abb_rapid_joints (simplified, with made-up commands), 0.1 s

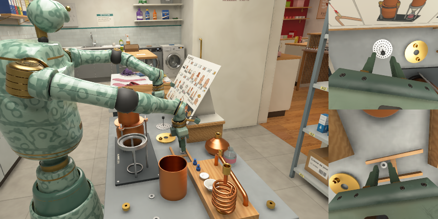R joints 81 8 -102 44 105 -74 60, 621 -116 32, 11 0 -99, 0 -100 0, 26. L joints 96 31 -110 77 109 -74 53, 592 195 120, 15 -4 -99, -26 -96 0, 40. Torso joints 320. Base. Camera 355 -977 582, 19 91 -36, 98 -22 -3
T_ROB_R: MoveAbsJ [81.4,8.1,-102.2,43.8,105.4,-74.4,60.4], v10, fine, tool0;
T_ROB_R: g_MoveTo 26.4;
T_ROB_L: MoveAbsJ [96.3,30.5,-109.5,76.6,109.2,-73.8,52.9], v10, fine, tool0;
T_ROB_L: g_MoveTo 40.1;
Set_torso [320.4];
Set_base [0.0,0.0,0.0];

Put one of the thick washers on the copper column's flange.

T_ROB_R: MoveAbsJ [80.4,6.7,-101.9,40.8,105.4,-74.2,58.7], v150, fine, tool0;
Set_base [0.0,0.2,0.0];
